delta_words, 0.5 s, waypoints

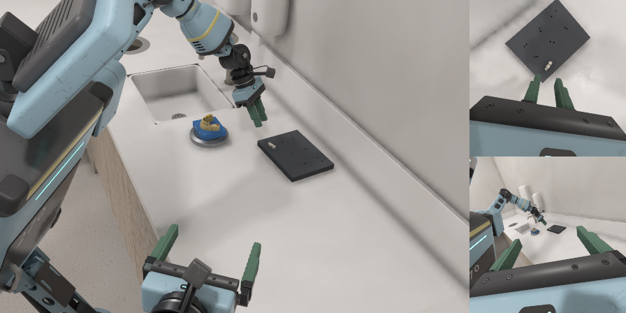R -6 517 475, 26 7 96, 97 -1 -26, 110. L 117 816 1257, 42 88 -20, -45 1 -89, 28. Base. Camera 917, 3 61 79, 100 -5 0

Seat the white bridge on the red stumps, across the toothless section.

R right 0 L right 33 down 29 near 15 cw 20 B500500500
